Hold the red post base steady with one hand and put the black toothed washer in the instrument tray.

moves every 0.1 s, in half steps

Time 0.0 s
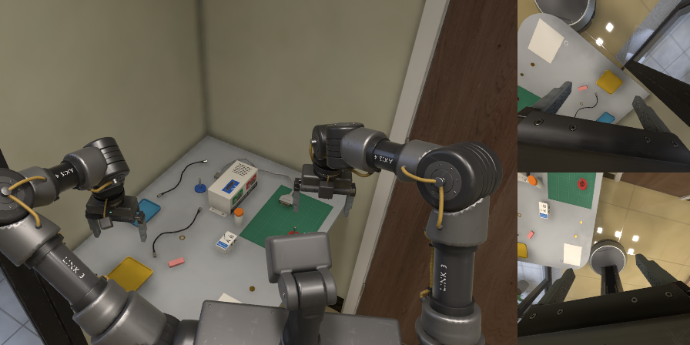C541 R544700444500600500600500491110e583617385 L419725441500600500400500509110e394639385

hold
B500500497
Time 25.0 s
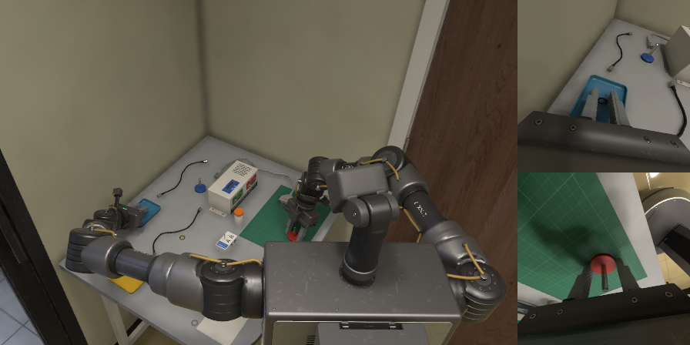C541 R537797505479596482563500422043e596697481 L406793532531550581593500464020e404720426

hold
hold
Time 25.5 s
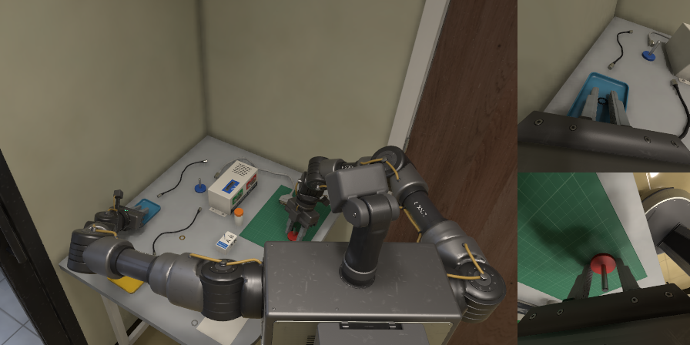C541 R537797505478596482563500422043e596697481 L406794532531550581593500464020e404721427

hold
hold
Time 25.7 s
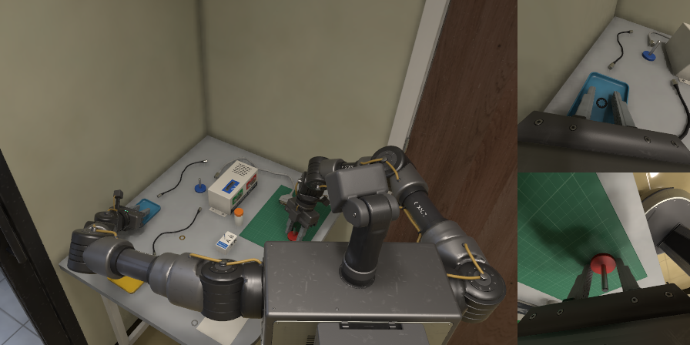C541 R537797505478596482563500422043e596697481 L406795532531550581593500464034e405721427

hold
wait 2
R500500500500500500517 L500496498
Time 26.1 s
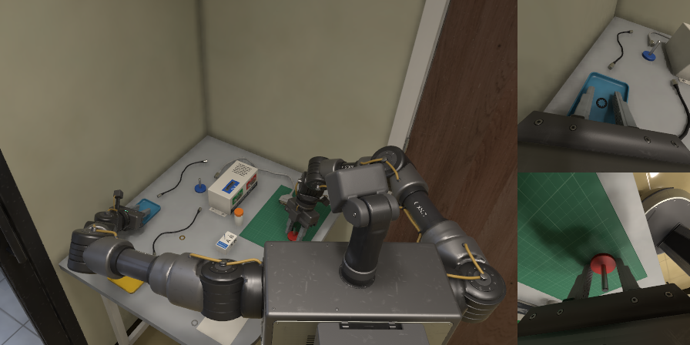C541 R537797505478596482563500422043e596697481 L406795532531550581593500464034e405721427

L500486498
R502498500 L498474494
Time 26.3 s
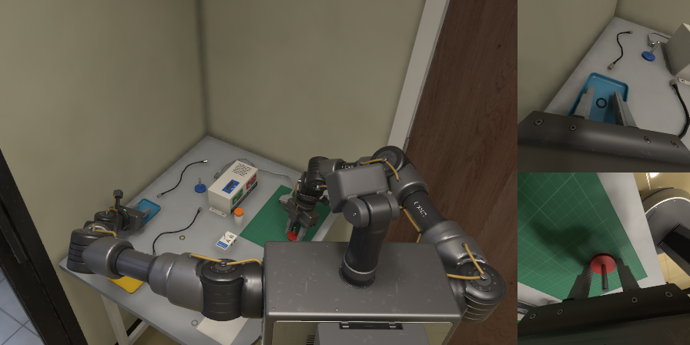C541 R537797505479596482563500422043e595697481 L406794532531550581593500464034e404721426

R504488502 L496456490
R504472504 L496444488
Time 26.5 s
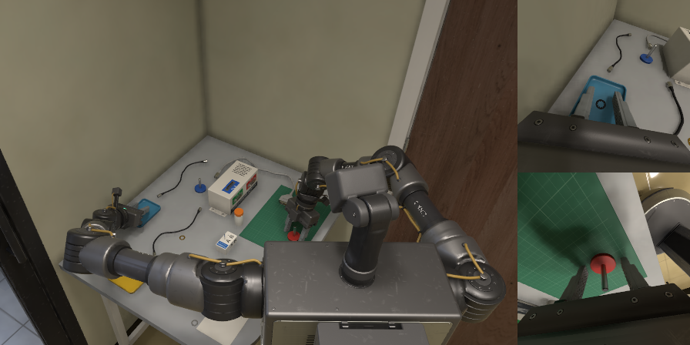C541 R537796505479596482563500422060e596696481 L405790531531550581593500464034e403718424

R506454504 L496436486
R510440506 L496440486
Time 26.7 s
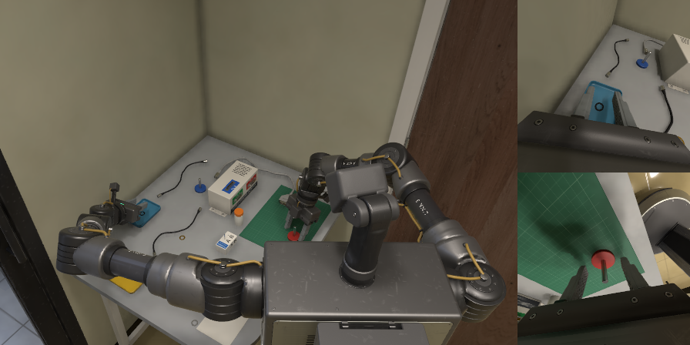C541 R538791506478596482563500422060e597693481 L405783529531550581593500464034e400714421

R512436508 L496452488
R510438508 L498468492
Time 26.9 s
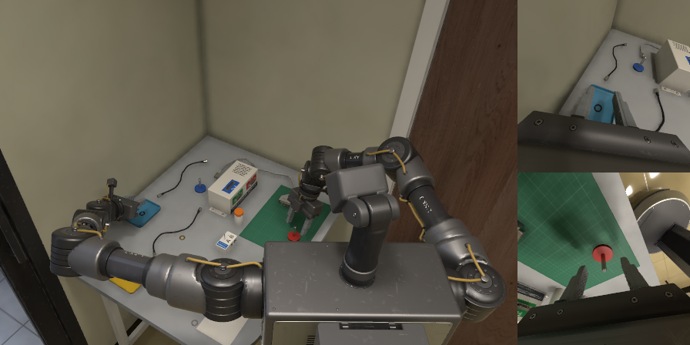C541 R539785507478596483563500422060e599688481 L404778528531550581593500464034e399711418

R506452506 L500484498
R504468504 L500494500
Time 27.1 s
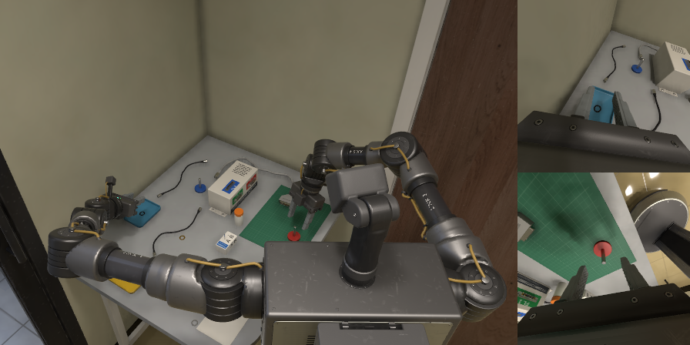C541 R540779507478596483563500422060e600684480 L404776528531550581593500464034e398710417

R504484502
hold
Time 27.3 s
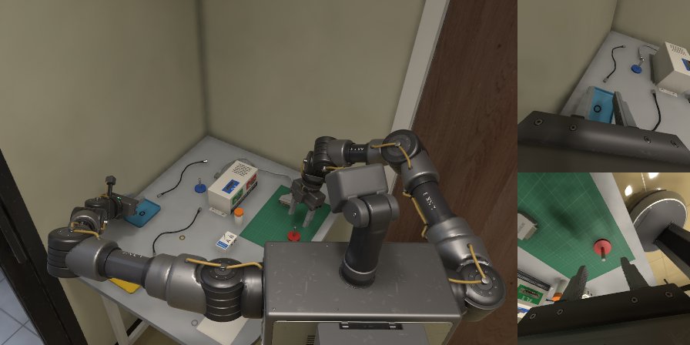C541 R540777507478596482563500422060e600683480 L404776528531550581593500464034e398710417

hold
hold
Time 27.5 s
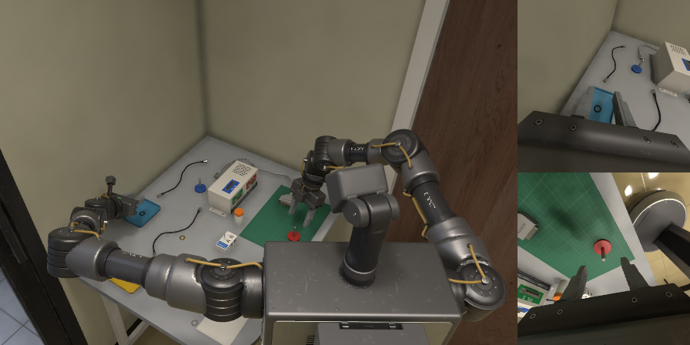C541 R540777508478596482563500422060e600683480 L404776528531550581593500464034e398710417

hold
hold
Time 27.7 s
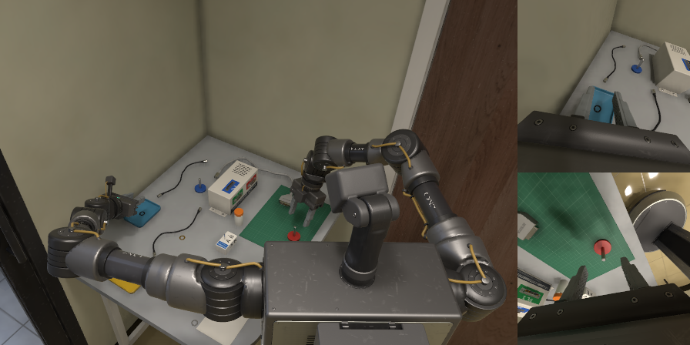C541 R540777508478596482563500422060e600683480 L404776528531550581593500464034e398710417

hold
hold
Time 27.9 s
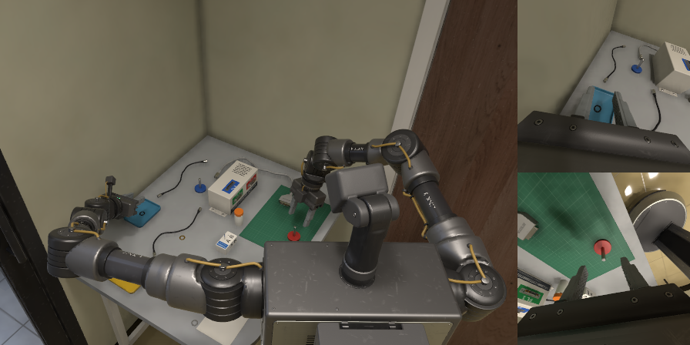C541 R540777508478596482563500422060e600683480 L404776528531550581593500464034e398710417

hold
hold
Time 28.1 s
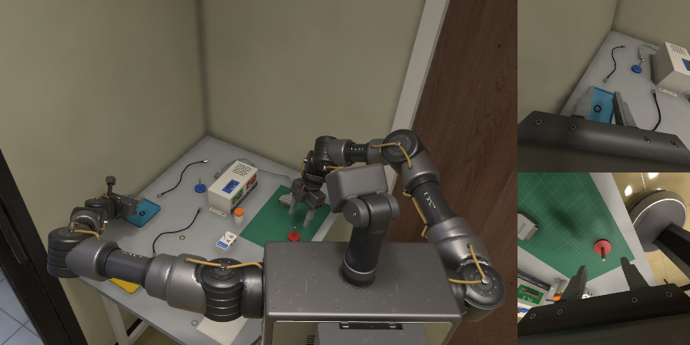C541 R540777508478596482563500422060e600683480 L404776528531550581593500464034e398710417

done
